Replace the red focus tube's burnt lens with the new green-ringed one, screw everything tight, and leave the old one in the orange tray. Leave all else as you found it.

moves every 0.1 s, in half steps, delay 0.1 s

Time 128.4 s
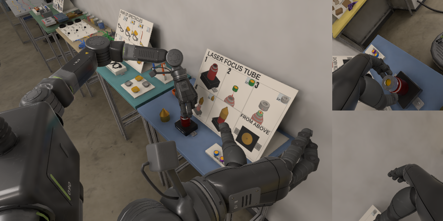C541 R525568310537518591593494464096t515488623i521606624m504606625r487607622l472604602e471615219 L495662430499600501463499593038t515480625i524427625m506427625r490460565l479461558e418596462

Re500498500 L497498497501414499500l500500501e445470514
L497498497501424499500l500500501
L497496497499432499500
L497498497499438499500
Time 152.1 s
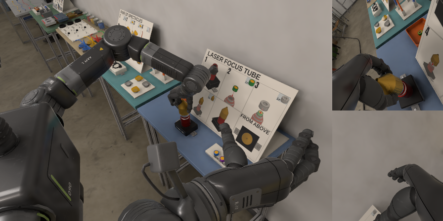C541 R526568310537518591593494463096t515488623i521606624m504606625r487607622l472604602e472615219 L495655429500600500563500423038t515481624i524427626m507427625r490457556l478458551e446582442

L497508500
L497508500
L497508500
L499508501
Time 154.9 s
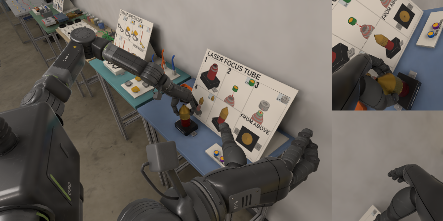C541 R525568310537518591593494463096t515488623i521606624m504606625r487607622l472604602e472615219 L495662429499600501400499508038t517481624i524427626m506428625r490457556l478458551e406588465

L499500501497558500500
L497500503500558500500e503526503
L497500503500560500500
L497500503499564501500
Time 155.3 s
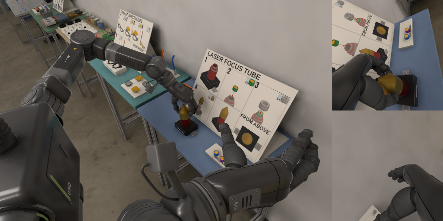C541 R525568310537518591593494463096t515488623i521606624m504606625r487607622l472604602e472615219 L495662429500600501413500550038t516480624i524427626m506428625r490457556l478458551e405590466

L497500503499568501500
L499500501499580501500
L499500501499592501500e568518479
L499500501499602501500
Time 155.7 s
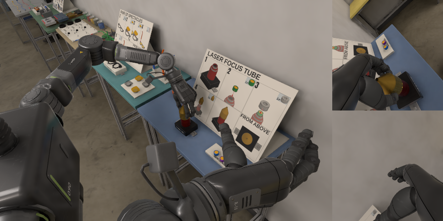C541 R525568310537518591593494463096t515488623i521606624m504606625r487607622l472604602e472615219 L495662429501600501453499588038t516480624i524427626m506427625r490457556l478458551e411595464

L499500501500610503500e594512457
L499500501500612503500
L499500501500612503500e595504440
L499500501500612503500
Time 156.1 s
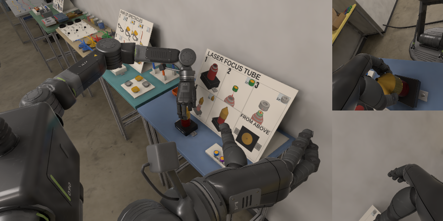C541 R526568310537518591593494463096t515488623i521606624m504606625r487607622l472604602e472615219 L495662429501600500532499595038t515480624i524427626m506427625r490457556l478458551e430598456

L497500500501612501500e575496439
L497500500501610501500
L499500501501608501500
L499500501501574501500e529492472
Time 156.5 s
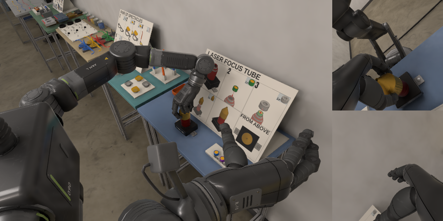C541 R526568310537518591593494463096t515488623i521606624m504606625r487607622l472604602e472615219 L495662429501600500591499541038t515480624i524427626m506427625r490457556l478458551e445597445

L497500500501532501500
hold
hold
L499498501500500500500
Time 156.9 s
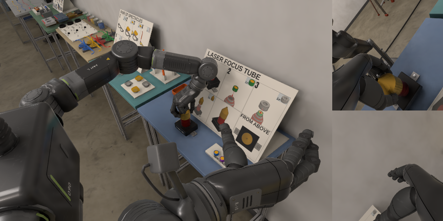C541 R526568310537518591593494463096t515488623i521606624m504606625r487607622l472604602e472615219 L495662429501600500598499517038t515481624i524427626m506428625r490457556l478458551e448596442

hold
hold
hold
L499498501500500500500
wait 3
L499500501500496500500t500486497i499508498m501507498
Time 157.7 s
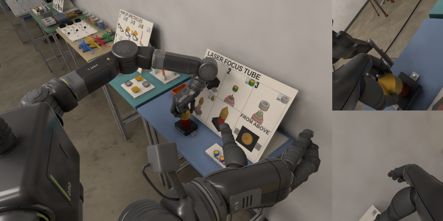C541 R526568310537518591593494463096t515488623i521606624m504606625r487607622l472604602e472615219 L495662430501600500599499517038t515481624i524427626m506427625r490457556l478458551e448596442

L497502500500488500500t500495499i500503499m500503499
L497502500500474500500t500501500i500499500m499500500
L499500501500456500500t501501500i500498500m499499500
L499500501500428500500t501501500i500498500m500498500
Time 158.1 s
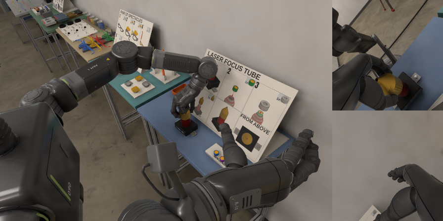C541 R526568310537518591593494463096t515488623i521606624m504606625r487607622l472604602e472615219 L495662429500600500595500531041t514482624i524426625m505426625r490457556l478458551e448597442

L497500500500402500500t501502500i500498500m500498500e458506540
L497498500499390499500t500504500i500495500m500496500r500501501l500500501
L499496501499388499500m501496500r500502504l500502504e424498559
L496496501499388499500t500502500i500497500l501503504
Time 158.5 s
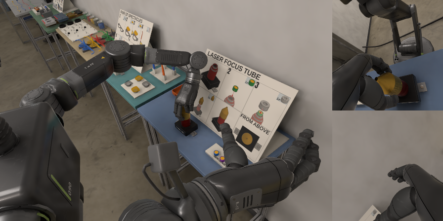C541 R526568310537518591593494464096t515488623i521606624m504606625r487607622l472604602e472615219 L496662430500600501551499586048t515485624i524422625m505423625r490457556l478458551e439599450

L497496500499388499500r500501506l500501504e407490556
L497496500499388499500l501500502
L497496500499390499500r500500504l500500502
L499496499499400499500e420484530
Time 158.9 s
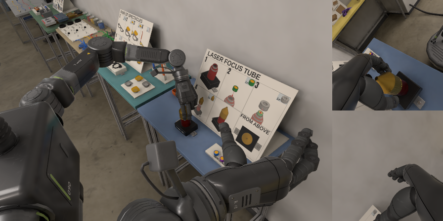C541 R525568310537518591593494464096t515488623i521606624m504606625r487607622l472604602e471615219 L495662430499600501470498595051t515486624i524420625m506420625r490459562l478460556e420597461

Re501500501 L497496497499412499500r500500502l500500502e442472517
L497498497499420499500r500500502
L499498499499430499500l501500502e469472505
L499498499500436500500r500501501
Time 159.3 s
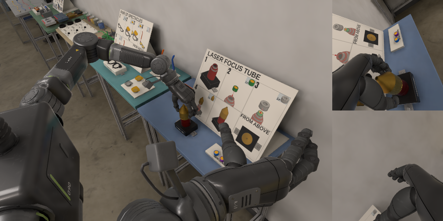C541 R525568310537518591593494463096t515488623i521606624m504606625r487607622l472604602e472615219 L495662430499600500419499558051t515486624i524420625m506420625r490459565l478460558e407592465

L499498496500440500500e484496504
L499498496500440500500l500500501e489520505
L499498501500434500500e496526504
L501498501501432499500
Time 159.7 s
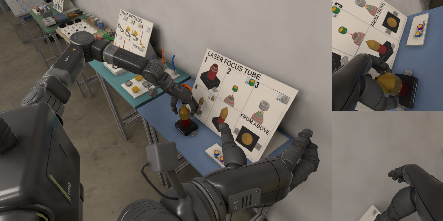C541 R525568310537518591593494463096t515488623i521606624m504606625r487607622l472604602e472615219 L495662429499600500401499516051t515486624i524420625m506420625r490460566l479461559e403591466

L501498501501426499500
L501496499500416500500
L501498499500406500500
L501498499500396500500
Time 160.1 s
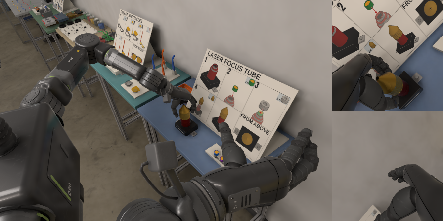C541 R525568310537518591593494463096t515488623i521606624m504606625r487607622l472604602e472615219 L495662430499600499409499459051t515486624i524420625m506420625r490460566l478461560e408594465

L500498500501390501500e597492460
L499498499501388501500
L499498499501388501500
L497500500500388503500e579508449
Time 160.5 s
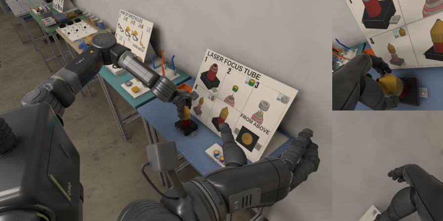C541 R526568310537518591593494463096t515488623i521606624m504606625r487607622l472604602e472615219 L495662430501600499467500406051t515486624i524420625m506420625r490460566l478461560e427593458

L497500500500388503500e572488445
Re500500500 L497500497500388503500e568466441
L497498497500396503500e555464447
L497496500500434503500
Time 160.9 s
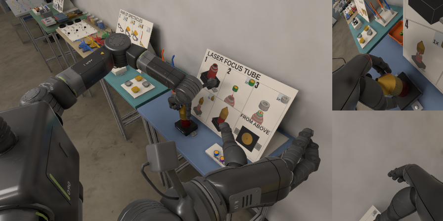C541 R526568310537518591593494463096t515488623i521606624m504606625r487607622l472604602e471614219 L495662429501600500547500412051t515486624i524420625m506420625r490460566l478461560e442591447

L499494501500476500500
L496502501
hold
Lt500497500i500503500m500503500
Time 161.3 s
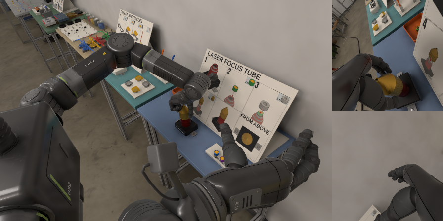C541 R525568310537518591593494463096t515488623i521606624m504606625r487607622l472604602e471614219 L495662430500600500564500423051t515486624i524420625m506420625r490460566l478461560e446589443

L500498500500502500500t500495500i500505500m500505500
L500498500500504500500i500505500m500505500
L499498501500508500500t500496500i500505500m500505500
L496498501500514500500t500496500i500505500m500501500
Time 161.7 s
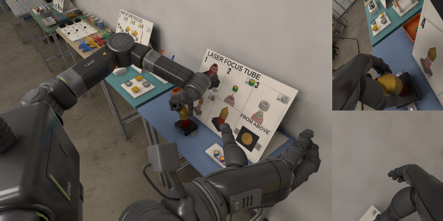C541 R526568310537518591593494463096t515488623i521606624m504606625r487607622l472604602e471615219 L496662429500600500562500421042t515482624i524425625m506425625r490460566l478461560e446589443

L497498500499524499500t500501500i500505500e490488507
L499498501499538499500t500494499i499502499m500503499
L499498501500568500500t501488498i499505499m500507498r500500497l501500498
L497498500500596500500t501482496i499507498m500509497e458480535
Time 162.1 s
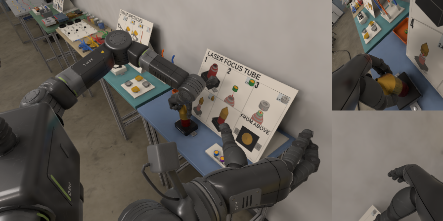C541 R526568310537518591593494463096t515488623i521606624m504606625r487607622l472604602e472615219 L496662430500600499541499409040t515482624i524427625m506426625r490460566l478461559e444588444

L496498501500608500500m500508498r500500497l501500497
L496498501500610500500t500482497i499508499m500509498r500500497l501500497e433484548
L497496503500612500500
L497498503499612499500r500500497l500500498
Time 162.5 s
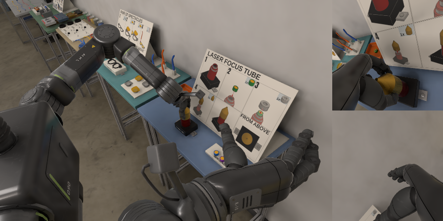C541 R525568310537517591593494464096t515488623i521606624m504606625r487607622l472604602e471614219 L496662429499600500463499407038t516480624i524427625m507426625r490460562l479461556e433584453

L497498503499612499500t499483496r500500497l500500498
L497498503500610497500
L497498503500598497500r500499497l500499498
L497498503499586499500
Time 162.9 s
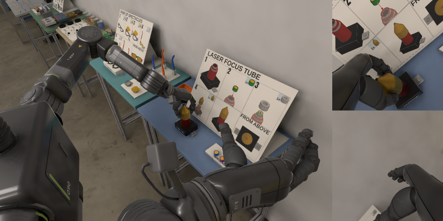C541 R525568310537518591593494464096t515488623i521606624m504606625r487607622l472604602e471614219 L495662429499600500407499464038t516480624i524427626m507427625r490460559l479460554e414586463

L497498503499578501500
L497498503500570500500t498484496i499509498r500499499l500499499
L499498504499562499500
L499498504497558500500
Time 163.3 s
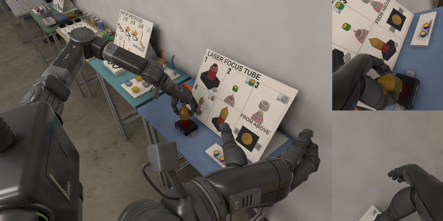C541 R526568310537518591593494463096t515488623i521606624m504606625r487607622l472604602e471614219 L495662429499600501402499520038t516480624i524427626m507426625r490459557l478459552e405587465

L499498504499560501500r499498499l500499499
L499498504500562500500
L499498504500564500500
L500498503499568501500
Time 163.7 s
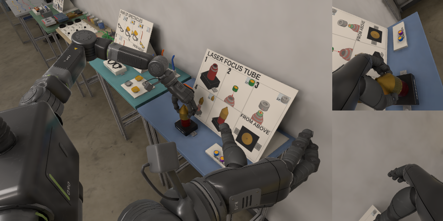C541 R525568310537518591593494463096t515488623i521606624m504606625r487607622l472604602e471614219 L495662429500600501417499556038t515480624i524427625m507426625r490457556l478458551e406590465

L500498503499582501500
L500498503499596501500
L500498503499604501500e583516468
L500498503499608501500
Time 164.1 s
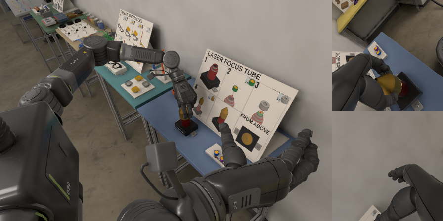C541 R525568310537518591593494463096t515488623i521606624m504606625r487607622l472604602e471614219 L495662429500600501474499596038t515480624i524427625m507426625r490457556l478458551e416596463

L501496501499610501500e593506447
L500498500501612501500
L500498500501610501500e586500437
L500498500501612501500
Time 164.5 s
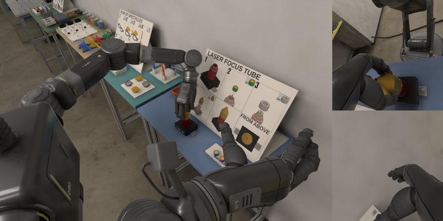C541 R526568310537518591593494463096t515488623i521606624m504606625r487607622l472604602e472615219 L495662430501600500553499585038t515480624i524427625m507426625r490457556l478458551e435598453

L500496500501612501500e561494445
L499496499501608501500
L499496499501570501500
L499496499501526501500
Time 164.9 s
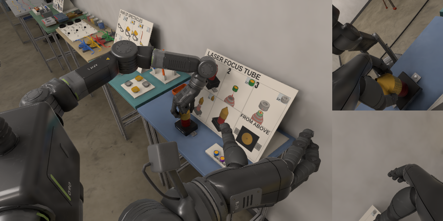C541 R526568310537518591593494463096t515488623i521606624m504606625r487607622l472604602e472615219 L495662430501600500597500522038t514480624i524428625m507426625r490457556l478458551e447597443

hold
L499496499500500500500t500489498i500505499m499507498
hold
Lt500491499m500506499
L499498499500496500500t500496500i499502500m500502500
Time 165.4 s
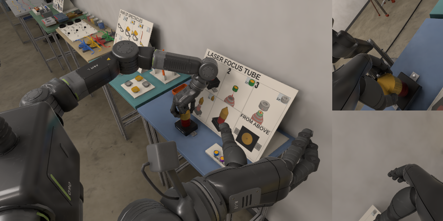C541 R526568310537518591593494463096t515488623i521606624m504606625r487607622l472604602e471615219 L495662430500600500598500518038t515480624i524427625m506426625r490457556l478458551e448596441

L499498499500492500500t499500500i499500500m501500500
L499498499500478500500t500501500i499499500m500499500e494494503
L497498500500460500500t500501500i500498500m500498500
L499498501501430499500t500502500i500498500m500498500
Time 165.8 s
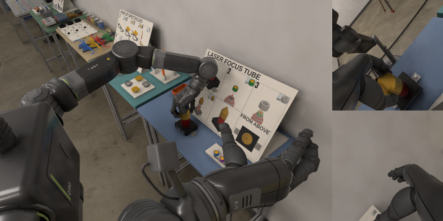C541 R526568310537518591593494463096t515488623i521606624m504606625r487607622l472604602e472615219 L495662429500600500596500529042t514482624i524426626m507424626r490457556l478458551e448596442

L499498501500402500500t500504500i500496500m500496500
L496498501499392499500e441504554
L496498501499388499500i500497500r500500501l500500501
L496496501499388499500r500502504l501502503e417494561
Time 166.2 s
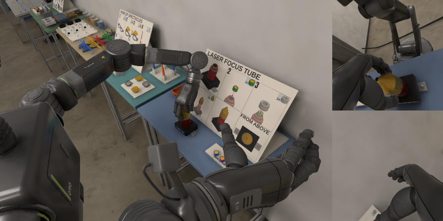C541 R526568310537518591593494464096t515488623i521606624m504606625r487607622l472604602e472615219 L496662429500600501553499585049t514486624i524422626m507421626r490457556l478458551e440598449

L496498501499388499500t501500500r500501503l501502506
L497498500500388500500r500502506l500501503
L499498501499390499500l501502503e409484541
L499498499499398499500r500500504l501502503
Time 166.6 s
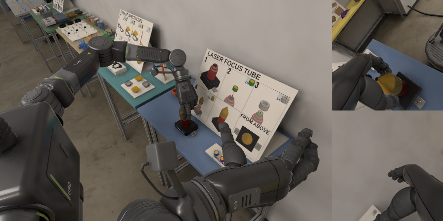C541 R525568310537518591593494464096t515488623i521606624m504606625r487607622l472604602e471615219 L495662430499600501473499596050t515486624i524421626m507420626r490459561l478460555e421597461

Re501500501 L499498499500410497500r500499503e437474519
L497498500501420499500r500500502
L497496500499430499500r500500502l500499501e469472505
L497498497499436499500
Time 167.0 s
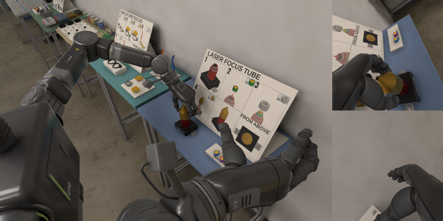C541 R525568310537518591593494463096t515488623i521606624m504606625r487607622l472604602e472615219 L495662430499600501420499560050t515486624i524421626m507420626r490459565l479462558e407591465

L497498497500442500500r500500501l500499501e487486501
L499498496500442500500e490512504
L500498500500438500500e496526504
L501498501500434500500e506530503
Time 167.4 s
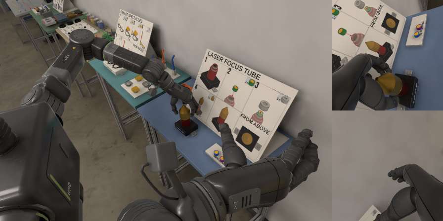C541 R525568310537518591593494463096t515488623i521606624m504606625r487607622l472604602e472615219 L495662429499600500402499519050t515486624i524421626m507420626r490459566l478461559e404589466

L500498500500430500500
L500498500501420499500
L500498500501408499500
L501498499500400500500
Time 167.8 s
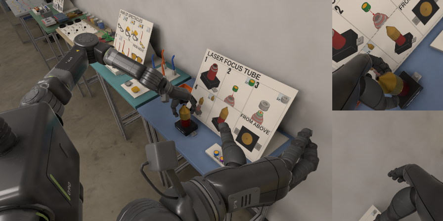C541 R525568310537518591593494463096t515488623i521606624m504606625r487607622l472604602e472615219 L495662430500600500407500464050t515486624i524421626m507420626r490460566l478461560e407593465

L501500499500392500500
L501500499501388501500e600498454
L499500499500388503500
L499498499500390503500e583506448
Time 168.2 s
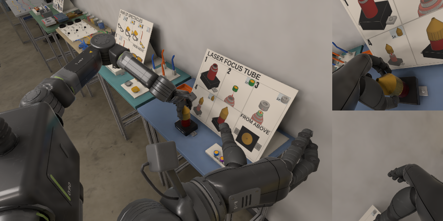C541 R525568310537518591593494463096t515488623i521606624m504606625r487607622l472604602e472615219 L496662430501600499461500408050t515486624i524421626m507420626r490460566l478461560e425594459

L497500500500390503500e573498446
Re500500500 L496500499500388503500e569474442
L497498497500388503500e561460442
L499496499501422501500
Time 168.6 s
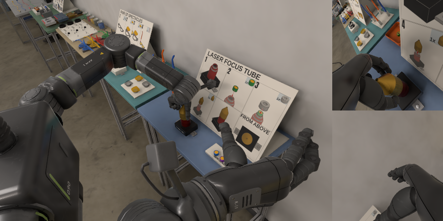C541 R526568310537518591593494463096t515488623i521606624m504606625r487607622l472604602e471614219 L495663430500600499542499409050t515486624i524421626m507420626r490460566l478461560e441592448

Re500496497 L500492500500466500500e514488483
hold
hold
L499498501500500500500
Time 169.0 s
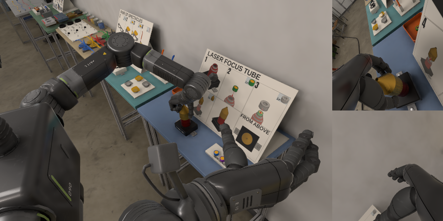C541 R526568310537518591593494464096t515488623i521606624m504606625r487607622l472604602e471614218 L495662429500600500563500423050t515486624i524421626m507420626r490460566l478461560e446589443

L499500501
Lt500496500i500504500m500505499
L499498501500502500500t500495500i500505500m500506499
L497498500500506500500t500495500i500505500m500506500
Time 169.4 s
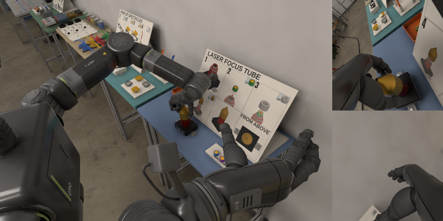C541 R526568310537518591593494463096t515488623i521606624m504606625r487607622l472604602e471614219 L495662430500600500563500423046t515484624i524423626m507423625r490460566l478461560e446589443

L497498500500510500500t500496500i500506500m500505500
L497498500500516500500t500501500i500506500m499500500
L497498500500526500500t499499500i500501500m500501500
L499498501499542499500t500492499i499503499m500504499r500500499l501500499
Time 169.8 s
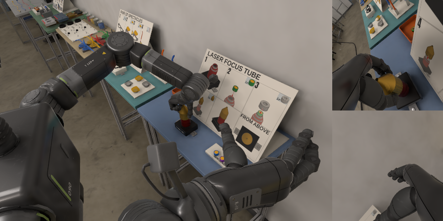C541 R526568310537518591593494463096t515488623i521606624m504606625r487607622l472604602e471614218 L495662430500600500555500417041t516483625i524427626m506426625r490460566l478461560e446589443

L499498501499572499500t500484497i499506498m500507498r500500497l501500497
L499498501501600499500t501484497i499507498m500507498e455474534
L499498501501610499500t501483497i499508499m500508498r500500497
L497498503500612500500i499508499r500500497l501500498
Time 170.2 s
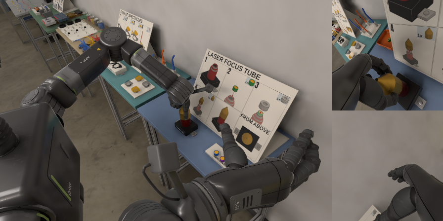C541 R526568310537518591593494464096t515488623i521606624m504606625r487607622l472604602e471614218 L496662430500600500510500400039t515481624i524428625m506427625r490460564l479461557e440585448

L497498503500612500500l501500498e414492555
L497498500499610499500r500500497l500500498e404512556
Re503504506 L497498500499610499500r500500497l500500498
L497498503500608500500
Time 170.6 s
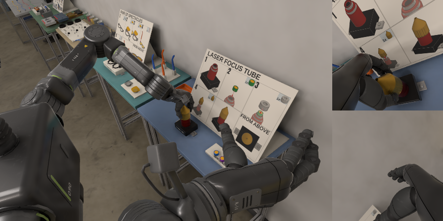C541 R526568310537518591593494463096t515488623i521606624m504606625r487607622l472604602e471614219 L495662429499600500425499433038t516481624i524428626m506427625r490460560l479460555e422585459

L497498503500596500500r500499497l500499498
L497500503499584499500
L497500503499574499500
L497498503497566500500r500499499l500499499
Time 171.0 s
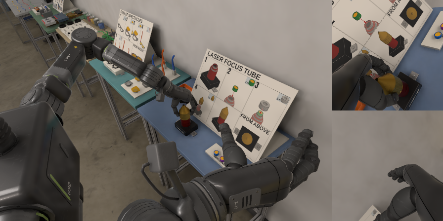C541 R525568310537518591593494463096t515488623i521606624m504606625r487607622l472604602e472615219 L495662429500600501400500497038t516481624i524427626m507427625r490459557l479460552e407588465

L499498501499560501500
L500498503500556500500e496522504
L500498503499558501500t499484496i499509498r499499499l500499499
L499498504499562501500
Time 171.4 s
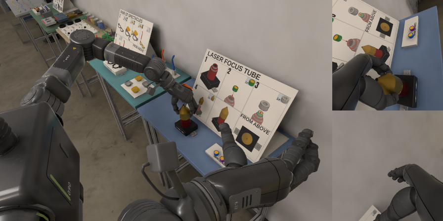C541 R525568310537518591593494463096t515488623i521606624m504606625r487607622l472604602e472615219 L495662429500600501409500542038t516480624i524427626m507427625r490458557l478459551e404590466

L500498503499564501500
L499498501499570501500
L499498501499582501500
L499498501499596501500e574518476
